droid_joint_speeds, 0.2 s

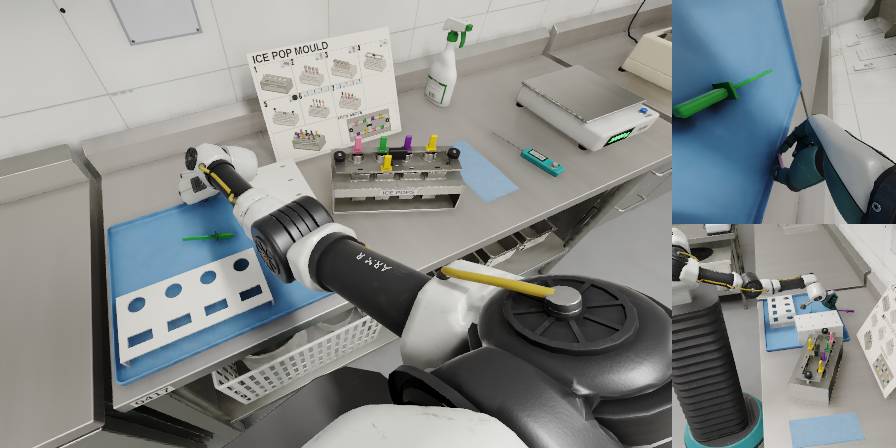R joints 56 -5 29 33 -45 -100, 725 -102 928, 58 -15 -80, 25 97 0, 12, tips 14 28 125, 15 66 125, 7 43 74, -9 40 66, -22 39 59. Torso joints 457. Base. Head -35 52. Camera 52 -46 1553, 50 -36 -79, -58 -81 0

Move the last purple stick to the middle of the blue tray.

[0.00, 0.00, 0.00, 0.00, 0.00, 0.00, 0.93, 0.002, 0.024, 0.002, 0.003, -0.017, 0.001, 0.000, 0.000, 0.000, 0.000, 0.000, 0.000, 0.000, 0.000, 0.000, 0.000, 0.000, 0.000, 0.00, 0.00, 0.00]
